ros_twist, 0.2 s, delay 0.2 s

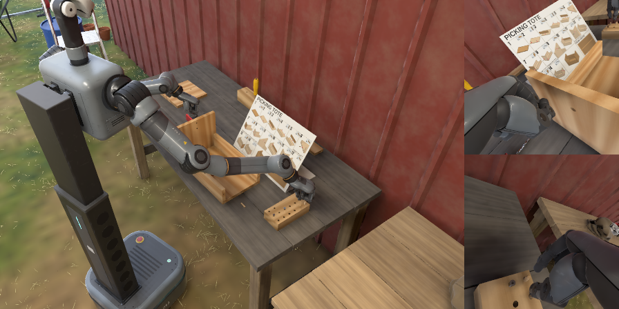R 459 -710 873, 3 -3 -100, 41 -91 4, 7, tips 17 30 124, 25 63 125, 6 44 75, -13 40 67. L 524 -37 969, -17 -18 -97, -73 69 0, 0, tips 37 -63 102, 25 -43 65, 6 -40 65, -13 -37 60. Base. Camera -566 -1130 2048, 60 46 -66, 60 -80 -1

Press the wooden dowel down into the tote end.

right_twist: {linear: {x: 0.027, y: -0.023, z: -0.050}, angular: {x: 0.00, y: 0.00, z: 0.00}}
right_gripper: {position: 0.007}
right_thumb: {thumb_x: 0.000, thumb_y: 0.000, thumb_z: 0.000}
right_index: {index_x: 0.000, index_y: 0.000, index_z: 0.000}
right_middle: {middle_x: 0.000, middle_y: 0.000, middle_z: 0.000}
right_ring: {ring_x: 0.000, ring_y: 0.000, ring_z: 0.000}
left_twist: {linear: {x: 0.000, y: 0.000, z: 0.000}, angular: {x: 0.00, y: 0.00, z: 0.00}}
left_gripper: {position: 0.000}
left_thumb: {thumb_x: 0.000, thumb_y: 0.000, thumb_z: 0.000}
left_index: {index_x: 0.000, index_y: 0.000, index_z: 0.000}
left_middle: {middle_x: 0.000, middle_y: 0.000, middle_z: 0.000}
left_ring: {ring_x: 0.000, ring_y: 0.000, ring_z: 0.000}
cmd_vel: {linear: {x: 0.000, y: 0.000}, angular: {z: 0.00}}
